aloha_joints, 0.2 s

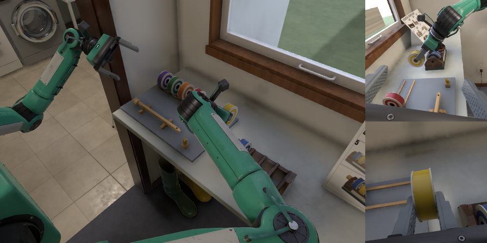R joints 80 39 -85 105 -144 75 75, 720 -169 139, 75 -5 -66, -6 -100 0, 28. L joints 38 33 -11 106 -76 73 -63, 601 162 275, 20 -96 -18, -91 -11 -40, 110. Torso joints 645. Camera 168 -473 741, 52 47 -71, 64 -76 -3
[0.664, 0.570, -0.187, 1.844, -1.331, 1.269, -1.093, 1.00, 1.403, 0.686, -1.475, 1.836, -2.513, 1.313, 1.307, 0.25, 0.645]

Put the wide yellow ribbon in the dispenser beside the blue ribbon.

[0.665, 0.570, -0.187, 1.844, -1.332, 1.269, -1.092, 1.00, 1.414, 0.809, -1.445, 1.916, -2.449, 1.304, 1.252, 0.14, 0.646]
